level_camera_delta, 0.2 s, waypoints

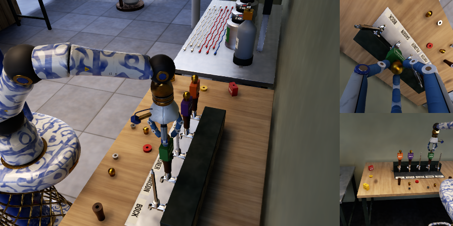R -37 632 614, 0 100 1, 4 -1 100, 34, tips 0 -25 147, 22 12 146, -22 13 147. Base. Camera 941, -3 66 75, 100 4 0

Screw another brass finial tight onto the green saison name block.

R500500500500447499499t500501500i499499500m502499500 B500500500
